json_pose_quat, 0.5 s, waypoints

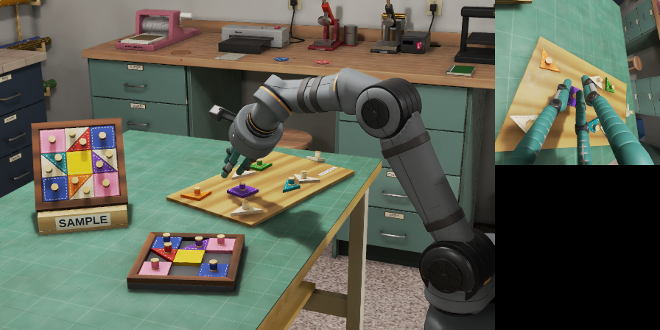R 635 -101 77, 54 -47 -69, 52 -46 72, 27. Camera 7 1317 641, 36 -87 -34, -93 -38 -2
{"arm": {"position": [0.635, -0.101, 0.077], "rotation": [0.356, 0.838, 0.381, 0.162], "gripper": 0.027}}

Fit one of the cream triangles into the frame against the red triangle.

{"arm": {"position": [0.648, -0.204, 0.066], "rotation": [0.362, 0.846, 0.360, 0.154]}}
